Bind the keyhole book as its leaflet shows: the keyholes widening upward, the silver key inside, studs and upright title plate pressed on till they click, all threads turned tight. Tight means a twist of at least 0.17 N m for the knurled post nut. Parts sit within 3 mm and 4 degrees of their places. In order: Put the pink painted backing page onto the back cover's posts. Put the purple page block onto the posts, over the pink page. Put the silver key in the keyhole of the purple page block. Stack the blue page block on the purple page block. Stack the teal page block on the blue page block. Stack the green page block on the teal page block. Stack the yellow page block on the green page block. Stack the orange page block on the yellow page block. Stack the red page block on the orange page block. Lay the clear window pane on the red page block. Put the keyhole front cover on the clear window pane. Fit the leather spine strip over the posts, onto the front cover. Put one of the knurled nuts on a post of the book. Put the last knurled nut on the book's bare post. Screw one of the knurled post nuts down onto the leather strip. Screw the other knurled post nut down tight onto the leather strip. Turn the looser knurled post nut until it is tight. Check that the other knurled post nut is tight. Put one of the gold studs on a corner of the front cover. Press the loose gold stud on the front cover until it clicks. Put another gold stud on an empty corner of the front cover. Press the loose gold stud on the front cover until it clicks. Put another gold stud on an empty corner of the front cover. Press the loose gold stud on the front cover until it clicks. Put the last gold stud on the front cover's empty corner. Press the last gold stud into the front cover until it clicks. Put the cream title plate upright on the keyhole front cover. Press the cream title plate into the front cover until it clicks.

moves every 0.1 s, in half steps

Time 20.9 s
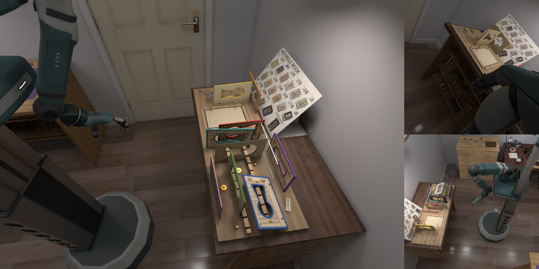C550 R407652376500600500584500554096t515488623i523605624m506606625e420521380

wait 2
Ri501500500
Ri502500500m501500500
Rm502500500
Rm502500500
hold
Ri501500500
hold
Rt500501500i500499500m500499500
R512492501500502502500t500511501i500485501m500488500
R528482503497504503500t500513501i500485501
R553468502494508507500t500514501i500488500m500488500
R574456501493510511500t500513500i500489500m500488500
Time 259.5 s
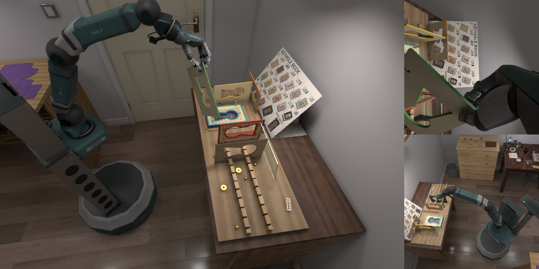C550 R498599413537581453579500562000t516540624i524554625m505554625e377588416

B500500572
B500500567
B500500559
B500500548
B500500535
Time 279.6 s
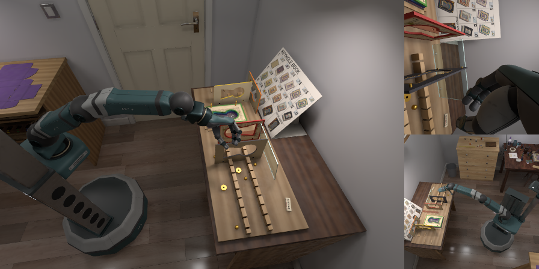C550 R524645354535578449587493549020t515530625i524564626m506564625e396620377

R492482395476498490500
R489484399475500492500
R489484407479500493500
R491488426483500494500
R492492447486500497500
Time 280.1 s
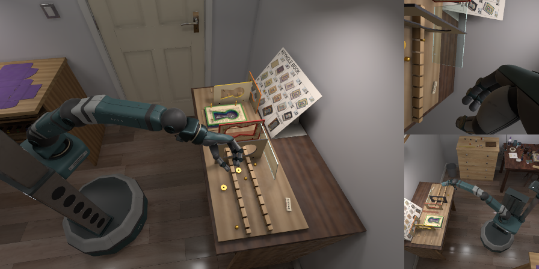C550 R522641331540565435586497550020t515530625i524564626m506564625e393617370

R495494470
hold
hold
R498500500
hold
hold
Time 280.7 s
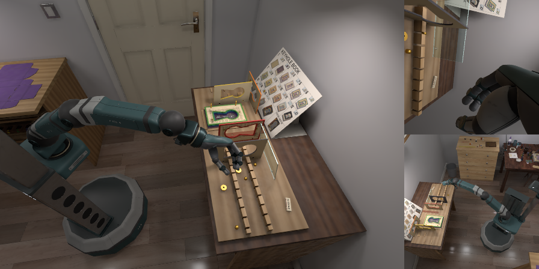C550 R521640328540563434586497550020t515530625i524564626m506564625e392617369

hold
B500500504
B500500512
B500500521
R500500502 B500500529
R500500502 B500500537
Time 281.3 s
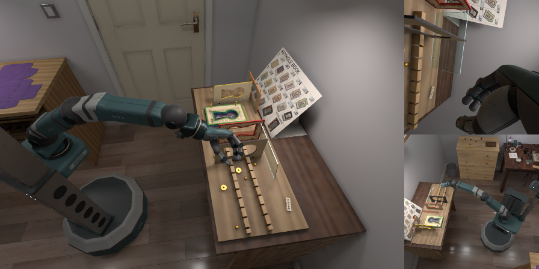C550 R524640339544564436584497555020t515530625i524564626m506564625e392617373

B500500544
R500500502 B500500552
B500500558
B500500564
R500498502 B500500569
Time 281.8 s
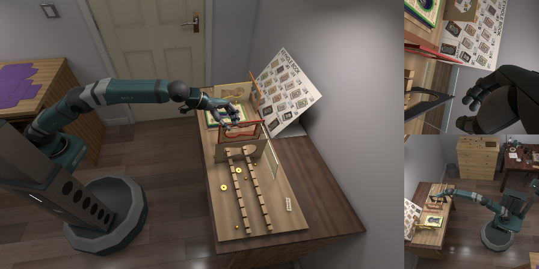C550 R526640381555564446571497570020t515530625i524564626m506564625e391617387

B500500574
R500500502 B500500578
B500500581
B500500583
B500500584
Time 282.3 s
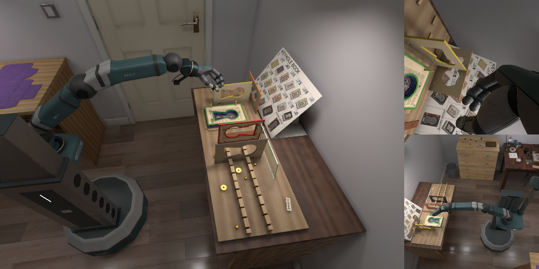C550 R515640440569564465548497588020t515530625i524564626m506564625e384617408

R500500502 B500500585
B500500584
B500500583
B500500581
B500500577
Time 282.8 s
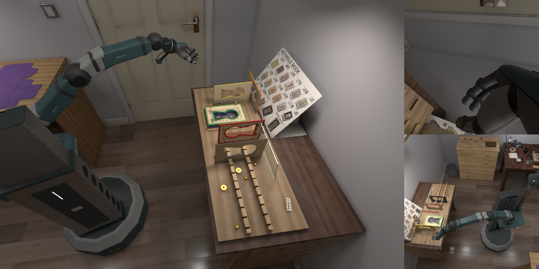C550 R485640497576564487519497598020t515530625i524564626m506564625e370617426

B500500574
B500500569
R500498500 B500500564
B500500557
R500500498 B500500551
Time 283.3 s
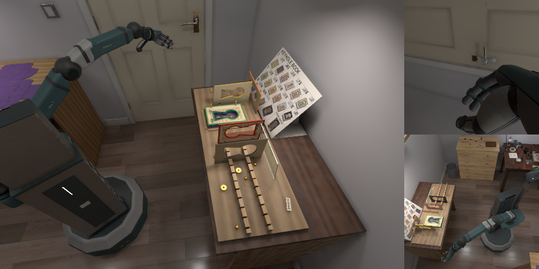C550 R449640535577564506494497600020t515530625i524564626m506564625e355617437

B500500544
B500500536
R500500500 B500500528
R502500500 B500500520
B500500511
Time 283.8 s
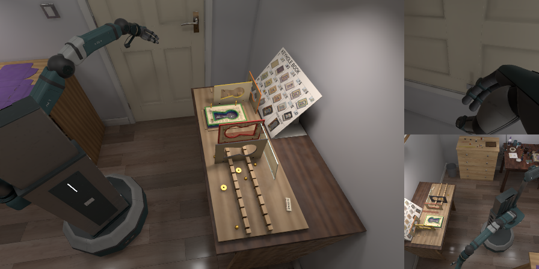C550 R428640550576564516481497598020t515530625i524564626m506564625e347617441

R502500499 B499500504
B494500500
B485500499
B476500499
B467500499
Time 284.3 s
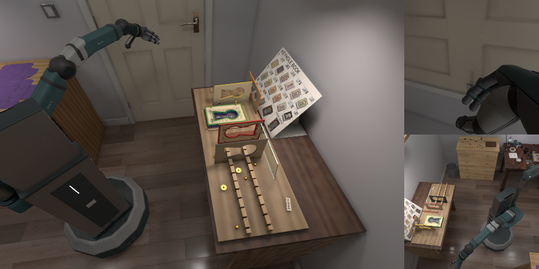C550 R432640546576563516481498598020t515530625i524564626m506564625e351617437

B460500499
B452500498
B446500498
B440500499
B436500499
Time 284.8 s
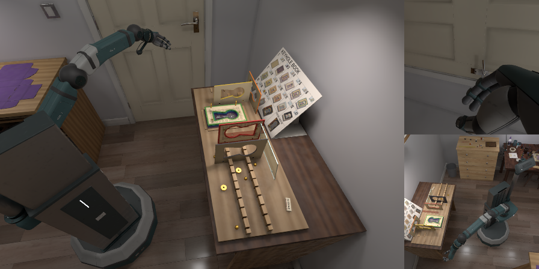C550 R452640528576563516481498598020t515530625i524564626m506564625e371617420

B432500499
B430500498
B429500498
B429500498
B430500499
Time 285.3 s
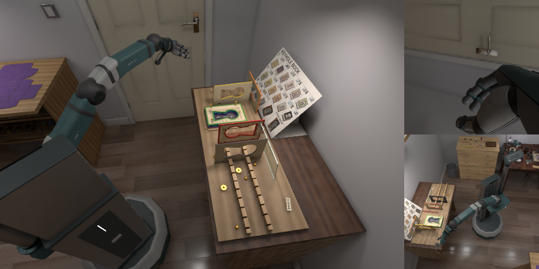C550 R480640503576564516482497598020t515530625i524564626m506564625e398617394

B431500499
B434500498
B440500498
B445500499
B451500499
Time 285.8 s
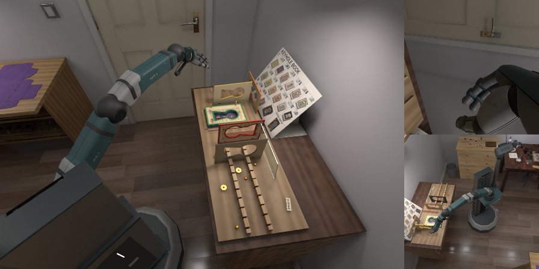C550 R506640479576564515482497598020t515530625i524564626m506564625e423617371

B458500499
B467500499
B475500500
B484500500
B492500500
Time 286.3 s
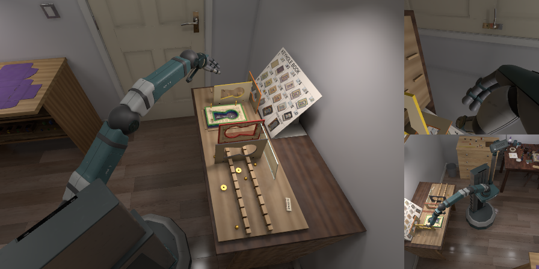C550 R518640467576564515482497598020t515530625i524564626m506564625e436617360

hold
hold
hold
hold
R500520498t500498500i500501500m500501500
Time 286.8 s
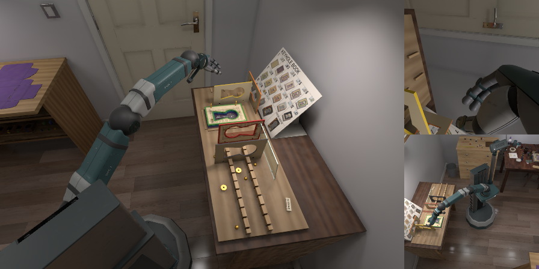C550 R519640467576564515483497598020t515530625i524564626m506564625e436617360

R501542496500500498500
R501562494t500499500
R502572492500500498500
R502572492500500498500
R501558494500500498500
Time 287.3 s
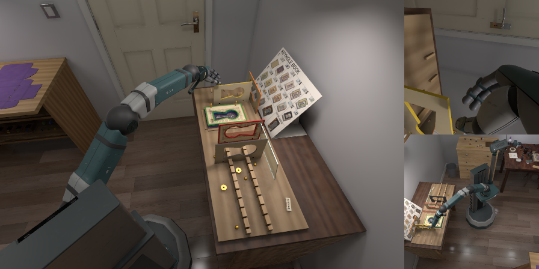C550 R519656466577562515482497598022t515528625i524565626m506565625e436615358

R499542496
R499534498
R500530500
R500526500
R500516500
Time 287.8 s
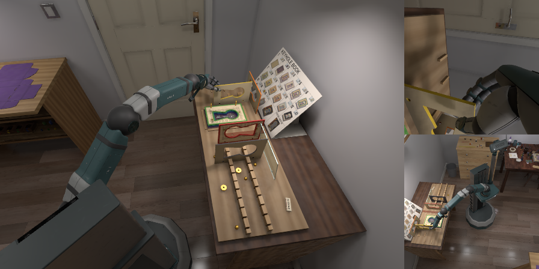C550 R519666465577562515482497598022t515528625i524565626m506565625e436616358

hold
hold
Rt500506500i500494500m500495500
hold
Rt500506500i500494500m500495500
Rt500505500i500494500m500495500
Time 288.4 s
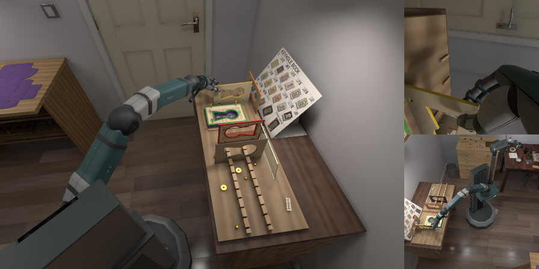C550 R519666465577562515482497598011t515534625i524559626m506560625e436616359

Rt500505500i500494500m500495500
Rt500505500i500493500m500495500
Rt500505500m500494500
Rt500502499m500499499
Rt501510496i498494497m500497497
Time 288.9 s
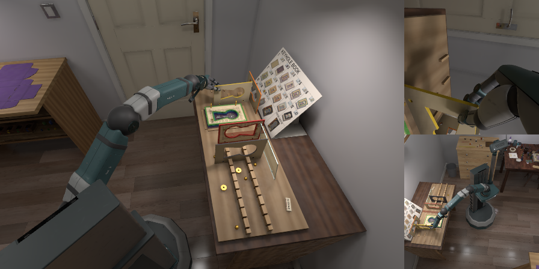C550 R519666465577562515482497598002t515537626i524553627m506554626e436616359

Rt502518493i497491496m500494496
Rt502522491i497489495m499492496
hold
hold
Rt503520492
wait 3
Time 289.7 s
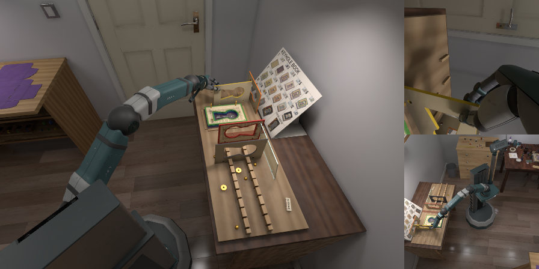C550 R519666465577562515482497598000t515539624i524553626m506554625e436616359

R500482500
R500466500
R500456498
R500454498
R500442500
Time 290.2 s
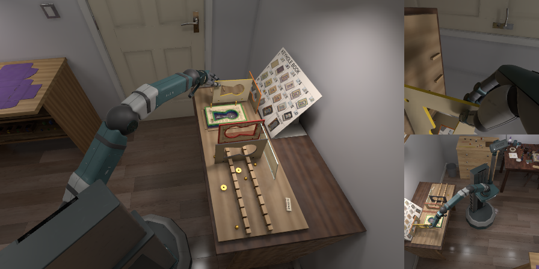C550 R519658465577562515482497598000t515539624i524553626m506555625e435615358

R500430500
R500416500
R502410499
R500422498
R500444500
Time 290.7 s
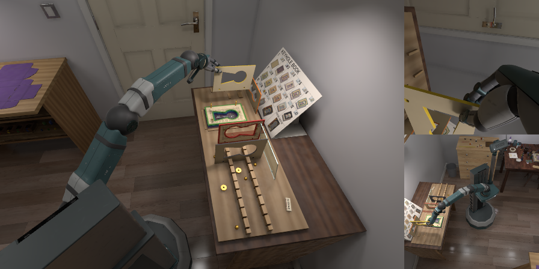C550 R519637465577562515483497598000t515539624i524553626m506555625e436615358

R502472500
R502492500
R502500499500500498500
hold
hold
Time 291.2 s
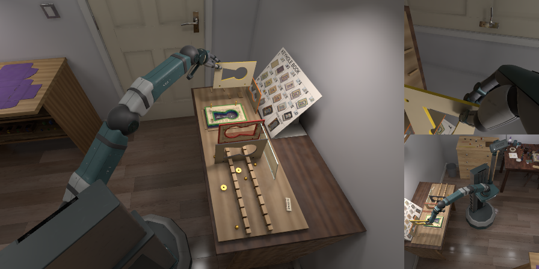C550 R519634465577562516482497598000t515539624i524553626m506555625e436616358

hold
hold
R499500494508504502500
R499502485514508503500
R498502475522510503500
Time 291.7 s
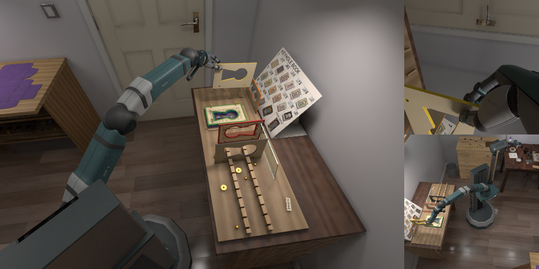C550 R519634464577562517485492599000t515539624i524553626m506555625e435612356

R497506469528512505500
R496508464531514507500
R494508464533514508500
R496508464535512506500
R497508462535512506500
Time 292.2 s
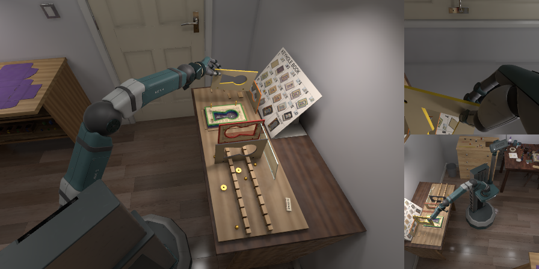C550 R518636456575560526498463593000t515539624i524553626m506555625e429600345

R497508462533510508500
R497508462533508508500
R497508462535508506500
R497510462535506506500
R497510462535506506500
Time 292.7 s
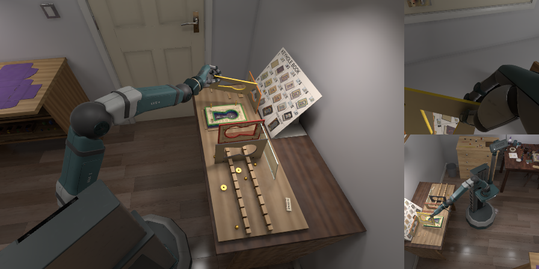C550 R517638446574555539508436576000t515539624i524553626m506555625e426595339

R496510464535504506500
R494510464535504506500
R495510462536502504500
R495512462536500504500
R496512464536500504500
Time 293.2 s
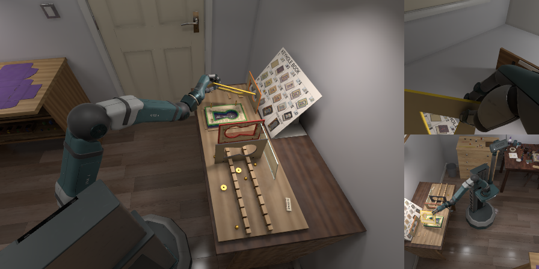C550 R515641437572544554514415551000t515539624i524553626m506555625e426594336

R494512464538498505500
R494512464538496505500
R494514464536496502500
R494516466534496502500
R495524470531494501500
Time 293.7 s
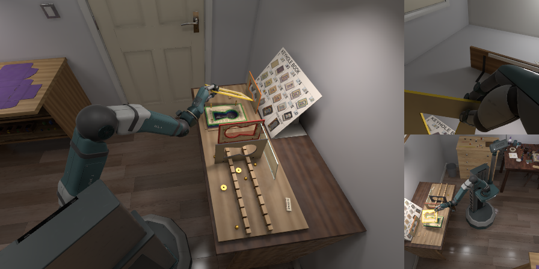C550 R513643428568526568517404520000t515539624i524553626m506555625e431596338

R498532475524494502500
R499540485515496499500
R501540496t504519493i497488495m500490495
R500526500
R500508500500500500500
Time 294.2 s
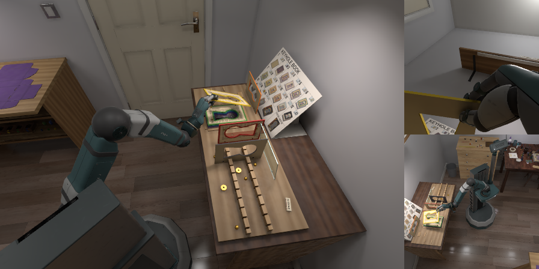C550 R513652425566518572517402509000t515539624i525553626m506555625e436602342

R500500500
hold
hold
hold
R500514500501498504500
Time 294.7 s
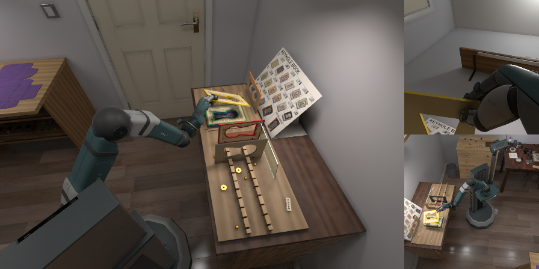C550 R513652425566519573518402509000t515539624i525553626m506555625e436602342

R498532501502496509500
R498540501503496507500
R500542502501498504500
R500544500
R500546500
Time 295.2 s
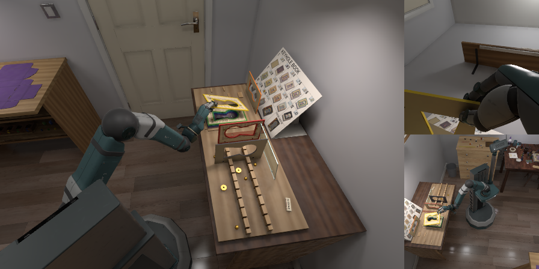C550 R512663425564521574522403508000t515539624i525553626m506555625e439607346

R500544500t505519492
R500544500
R500544500
R500544500
R500540500
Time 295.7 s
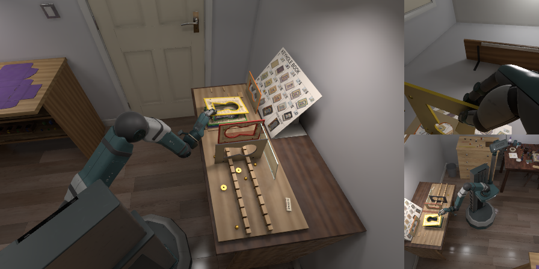C550 R512675425564521574522403508000t516538624i525552626m506554625e444615350

R500534500
R498522500
Rt504521492m499493496
R500500500
hold
hold
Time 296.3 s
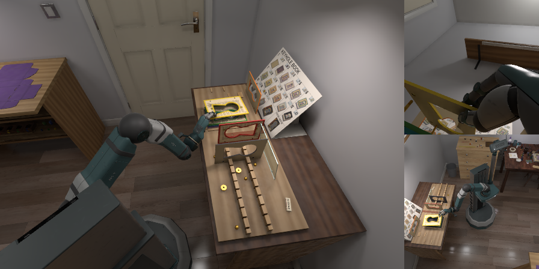C550 R512679425564521574522403508000t516538625i525552625m506553624e446618352

R506500499
R510500500
R508502500
R502506499
R500510498
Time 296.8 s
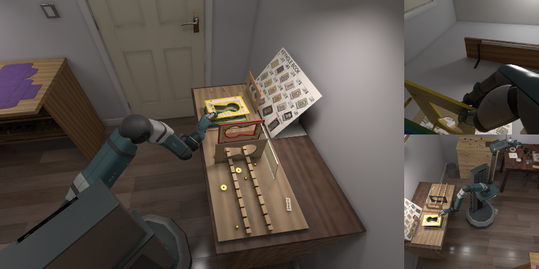C550 R514680425564521574522403508000t516538625i525552625m506553624e447619352

R502512500500500500500
R502512500
R500514500m500494497
R500514500
R500512500
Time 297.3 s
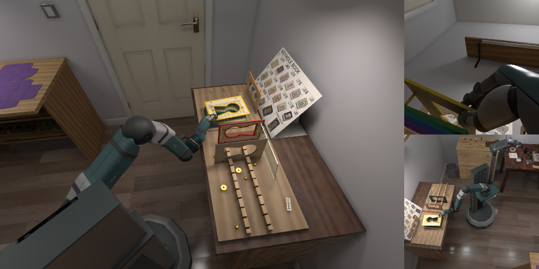C550 R514683426564520574522403508000t516537625i525552626m506553624e448622354

R500512498
R500514498
hold
R500504500
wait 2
R490504500
